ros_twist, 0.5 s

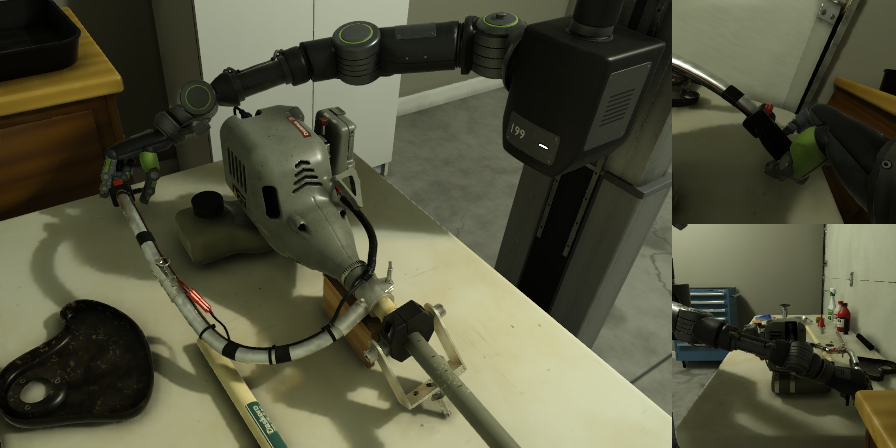R 718 -359 54, 39 33 -86, 90 -32 29, 34, tips 16 15 113, 18 80 113, 7 50 66, -12 46 60, -26 44 55. Camera 843 511 639, -43 -65 -62, -85 53 3

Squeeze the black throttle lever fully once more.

twist: {linear: {x: 0.000, y: 0.000, z: 0.000}, angular: {x: 0.00, y: 0.00, z: 0.00}}
gripper: {position: 0.053}
thumb: {thumb_x: 0.000, thumb_y: -0.014, thumb_z: 0.001}
index: {index_x: 0.000, index_y: 0.012, index_z: -0.003}
middle: {middle_x: -0.002, middle_y: 0.000, middle_z: 0.008}
ring: {ring_x: 0.000, ring_y: 0.000, ring_z: 0.005}
little: {little_x: 0.000, little_y: 0.000, little_z: 0.006}
